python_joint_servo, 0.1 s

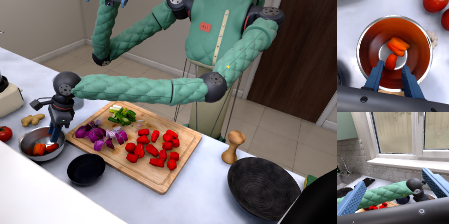R joints 42 38 -4 136 -129 72 15, 685 -247 470, 86 51 -7, 51 -85 10, 110. L joints 76 -4 -71 53 -123 73 24, 1012 -250 76, 37 -21 -91, -49 -87 0, 35. Torso joints 712. Camera 1350 366 695, -70 -34 -63, -49 87 8
right.servo_j([0.735, 0.660, -0.067, 2.381, -2.247, 1.253, 0.260])
right.gripper.move(0.110)
left.servo_j([1.329, -0.063, -1.246, 0.920, -2.153, 1.276, 0.422])
left.gripper.move(0.035)
torso.move(0.712)

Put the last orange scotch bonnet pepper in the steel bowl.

left.servo_j([1.365, -0.032, -1.232, 0.997, -2.132, 1.340, 0.453])
left.gripper.move(0.044)
